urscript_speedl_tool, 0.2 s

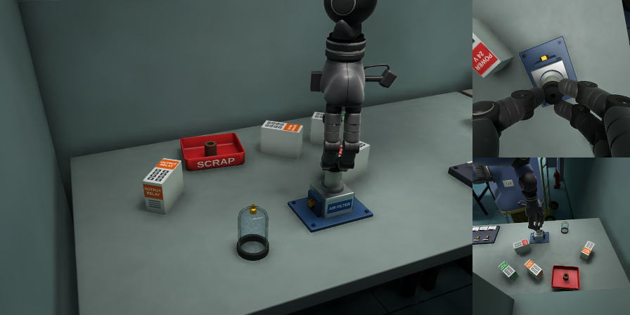R 169 363 659, 1 100 -1, -6 -1 -100, 13, tips 0 -19 177, 15 18 178, -15 15 178. Camera 482, -1 48 88, 100 1 0

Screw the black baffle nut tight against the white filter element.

speedl(in_tool([0.007, -0.005, 0.000, 0.04, 0.00, 1.84]), a=5)
rq_move(255)
set_thumb([0.000, 0.005, -0.003])
set_index([0.000, 0.000, 0.000])
set_middle([0.000, 0.006, 0.007])
